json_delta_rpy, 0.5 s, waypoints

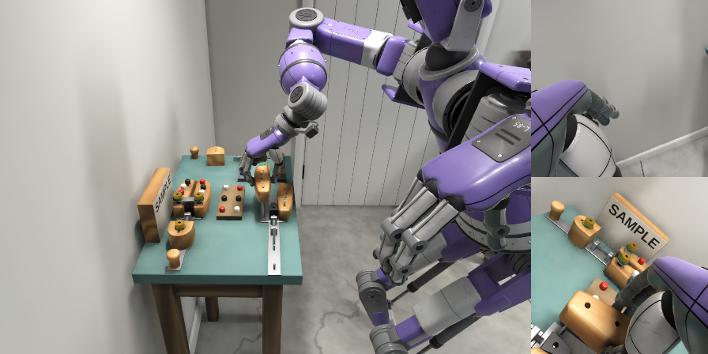R 454 -70 91, 0 -2 -100, 100 9 0, 36, tips 15 20 124, 24 71 125, 6 71 125, -10 43 56. L 269 441 332, 0 0 -100, -98 -18 0, 96, tips 15 12 123, 21 -106 124, 4 -106 125, -13 -107 122. Base. Camera 438 709 573, 1 -85 -52, -100 -1 0

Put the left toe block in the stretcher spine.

{"right": {"position": {"x": -1.6, "y": 0.3, "z": -3.3}, "grip": 0.22, "thumb": {"thumb_x": 2.0, "thumb_y": 26.2, "thumb_z": -7.1}, "index": {"index_x": -0.8, "index_y": -13.3, "index_z": -3.0}, "middle": {"middle_x": -0.9, "middle_y": -13.2, "middle_z": -4.1}, "ring": {"ring_x": 0.0, "ring_y": 0.0, "ring_z": -0.1}}, "left": {"position": {"x": 0.1, "y": -0.1, "z": 0.1}}, "base": {"forward": -0.2, "left": -0.2, "turn_left": 0.0}}
